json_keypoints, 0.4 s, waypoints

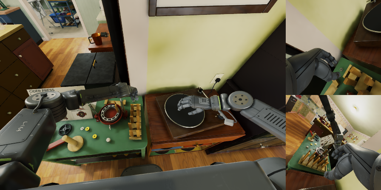R 360 -240 342, 14 37 -92, 34 86 39, 49, tips 12 8 104, 17 69 105, 3 70 105, -11 70 102, -23 72 92. L 575 10 203, 1 -1 -100, -91 42 -1, 24, tips 12 -21 104, 20 -58 106, 5 -58 106, -8 -34 55, -18 -33 50. Base. Head -6 52. Camera 128 -9 788, 62 -6 -78, -10 -99 0
{"right": {"points": [342.9, -283.9, 452.0, 348.0, -269.4, 328.2, 371.2, -210.6, 355.1], "thumb": [12.3, 8.1, 104.5], "index": [17.4, 69.3, 105.4], "middle": [3.3, 69.5, 104.9], "ring": [-10.7, 70.2, 102.2], "little": [-23.4, 72.2, 91.7]}, "left": {"points": [573.7, 10.2, 323.4, 554.5, 18.9, 203.2, 594.6, 0.1, 203.6], "thumb": [12.4, -20.9, 104.5], "index": [19.9, -57.8, 105.5], "middle": [5.2, -57.7, 105.6], "ring": [-8.1, -33.6, 55.4], "little": [-17.9, -33.0, 50.1]}, "base": [0.0, 0.0, 0.000], "head": [-0.101, 0.900]}

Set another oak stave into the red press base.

{"right": {"points": [343.1, -284.0, 452.0, 348.4, -269.4, 328.2, 371.4, -210.8, 354.9], "thumb": [12.5, 8.5, 104.4], "index": [17.3, 68.8, 105.4], "ring": [-10.7, 70.3, 102.2], "little": [-23.5, 72.3, 91.7]}, "left": {"points": [558.5, -14.1, 276.3, 537.7, -10.1, 156.2, 580.8, -19.5, 156.5], "thumb": [12.5, -20.7, 104.5], "index": [19.9, -57.9, 105.5], "middle": [5.2, -57.8, 105.6], "ring": [-8.2, -33.6, 55.4], "little": [-17.8, -33.1, 49.6]}}
